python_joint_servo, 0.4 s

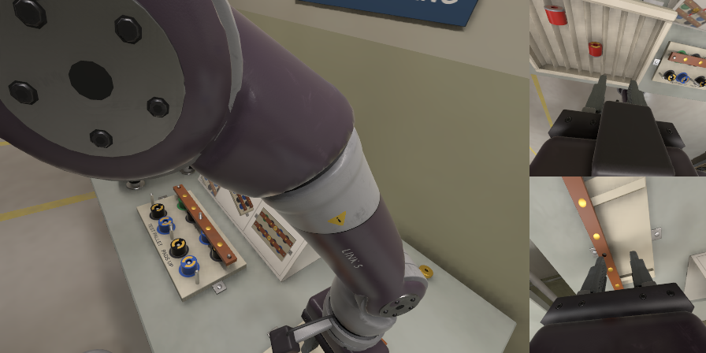R joints 26 65 10 65 1 40 -20, 515 -405 77, -1 2 -100, 10 99 1, 43. L joints 14 22 36 80 0 41 -14, 469 292 215, 1 0 -100, 0 -100 0, 40. Torso joints 853. Base. Camera 311 -454 514, 54 62 -57, 80 -59 11
right.servo_j([0.448, 1.138, 0.181, 1.134, 0.015, 0.702, -0.355])
right.gripper.move(0.043)
left.servo_j([0.249, 0.383, 0.630, 1.401, 0.000, 0.719, -0.247])
left.gripper.move(0.040)
torso.move(0.853)
base.move(0.000, 0.000, 0.000)

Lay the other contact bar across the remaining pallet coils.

right.servo_j([0.495, 1.240, 0.152, 1.030, 0.010, 0.728, -0.501])
left.servo_j([0.249, 0.384, 0.630, 1.401, -0.001, 0.720, -0.246])
